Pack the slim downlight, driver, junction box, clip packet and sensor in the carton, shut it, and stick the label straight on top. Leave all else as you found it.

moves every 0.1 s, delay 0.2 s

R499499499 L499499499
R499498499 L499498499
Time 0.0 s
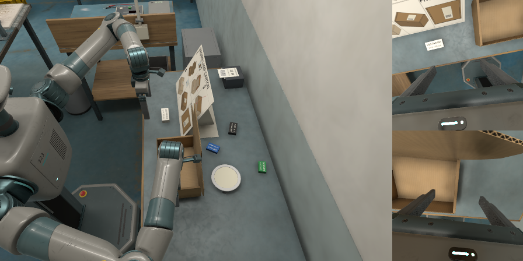C552 R481733359500600500507500400128e464675277 L445710449500600500507500400128e406655523

R499494499e500496501 L499494499e502496499
R499489499e500491501 L499489499e502491499
R499484500e500485501 L499484499e501485499
R499479499e500482501 L499479499e501482499
R499474499e500479501 L499474499e502479499
R499471499e500476501 L499471499e502475499
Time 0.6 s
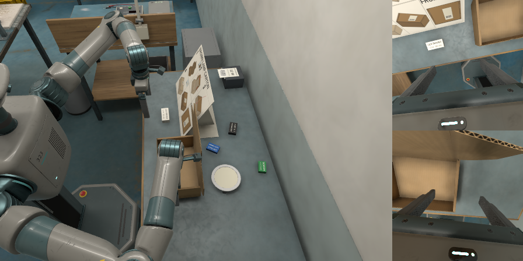C552 R481730359500600500507500400128e464672277 L445707449500600500507500400128e406652522

R499470499e500473501 L499470499e502473499
R499473500e500474501 L499472499e502473499
R499472499e500473501 L499471499e502473499
R499471499e500473501 L499471499e502473499
R499471499e500472501 L499470499e501472499
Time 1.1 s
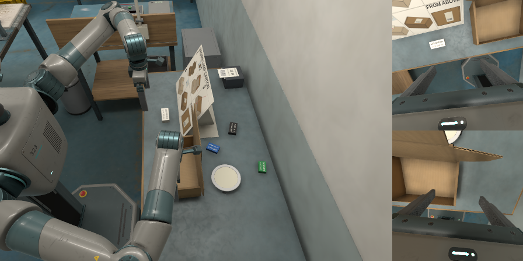C552 R481718359500600500507500400128e464661277 L445695449500600500507500400128e406641522

R499473499e500475501 L499472499e501474499
R499475499e500477501 L499474499e501476499
R499477499e500479501 L498477499e502479499
R499477499e500478501 L499478499e502478499
R499477499e500478501 L499477499e502478499
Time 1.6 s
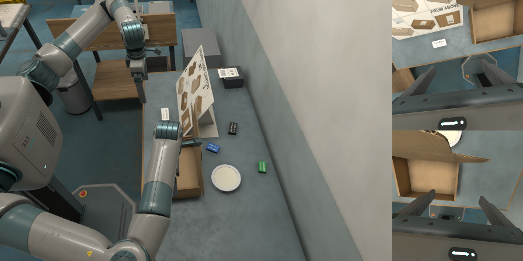C552 R481706359500600500507500400128e464650277 L445683449500600500507500400128e406630522

R499476499e500478501 L499476499e502477499
R499474499e500476501 L498473499e502476499
R499473499e500475501 L498474499e502475499
R499473499e500474501 L499473499e502474499
R499471499e500474501 L499471499e502473499
